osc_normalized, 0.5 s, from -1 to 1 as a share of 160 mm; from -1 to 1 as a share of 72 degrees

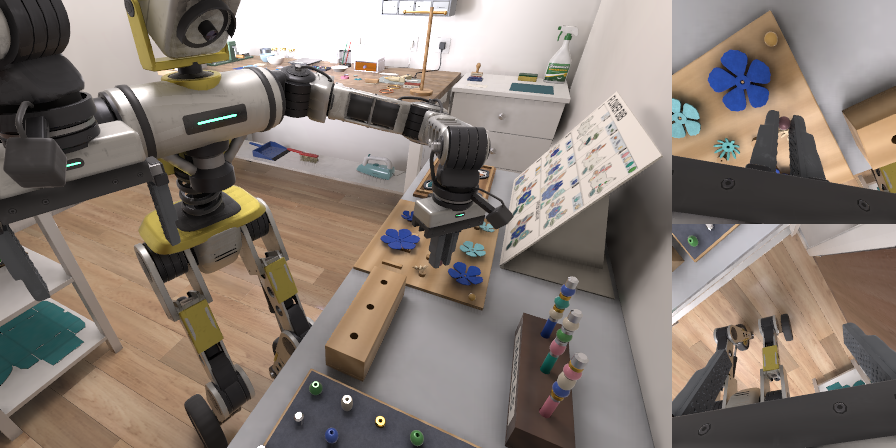R 352 -247 237, 0 0 -100, 0 -100 0, 110. L 479 200 57, 0 0 -100, -37 -93 0, 12. Base. Camera 705 -268 457, -61 57 -56, 68 73 0

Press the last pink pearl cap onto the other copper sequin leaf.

[0.000, 0.000, 0.000, 0.000, 0.000, 0.000, -1.00, -0.248, 0.611, 0.073, 0.000, 0.000, 0.000, 1.00, 0.000, 0.000, 0.000]
